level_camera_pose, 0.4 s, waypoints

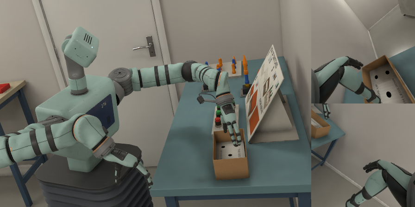R -183 604 887, 0 100 0, 93 0 -36, 81, tips 13 -10 103, 18 89 104, 4 90 105. L 132 692 1195, -1 100 0, -21 0 98, 81, tips 13 11 103, 18 -89 104, 3 -90 106. Base. Camera 823, -8 39 92, 98 19 0
R454651472500600500593500464081t500500500i500500500m500500500 L533673549499600500479500598081t500500500i500500500m500500500 B500500500

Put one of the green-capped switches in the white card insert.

L536675570499600499458500591056t499483501i500517501m500516500
